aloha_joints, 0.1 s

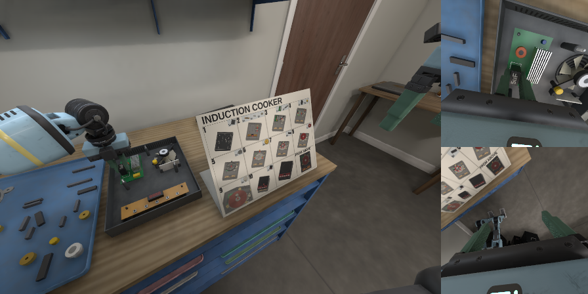R joints 25 128 18 103 130 -92 21, 402 -420 1155, 0 0 -100, 0 -100 0, 110. L joints 114 42 -84 80 -94 93 -123, 594 290 908, -1 0 -100, 34 -94 0, 19. Torso joints 390. Base. Camera 204 -11 1302, 75 -10 -65, -13 -99 0
[1.986, 0.733, -1.462, 1.389, -1.633, 1.624, -2.142, 0.17, 0.433, 2.235, 0.307, 1.798, 2.267, -1.609, 0.368, 1.00, 0.390, 0.000, 0.000, 0.000]

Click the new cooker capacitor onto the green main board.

[1.976, 0.733, -1.465, 1.389, -1.639, 1.613, -2.150, 0.00, 0.432, 2.236, 0.307, 1.797, 2.267, -1.609, 0.367, 1.00, 0.390, 0.000, 0.000, 0.000]
